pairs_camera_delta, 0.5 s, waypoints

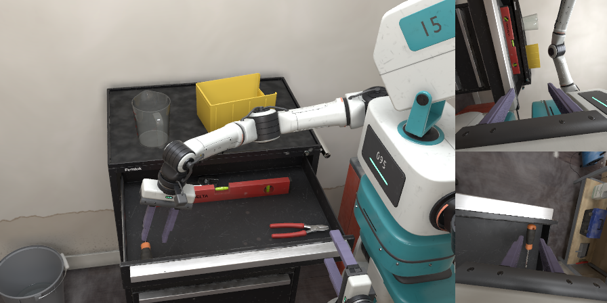R -190 220 1381, -29 81 51, -94 -15 -30, 42. L 263 245 1321, -18 -59 79, 3 -80 -59, 90. Camera 1123, 3 -80 -60

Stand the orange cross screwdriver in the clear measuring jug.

R: position x=-11 y=+30 z=+17 rotation rx=-0.2 ry=+0.0 rz=+0.2 | L: position x=+0 y=+0 z=+0 rotation rx=+0.7 ry=-0.3 rz=-0.1
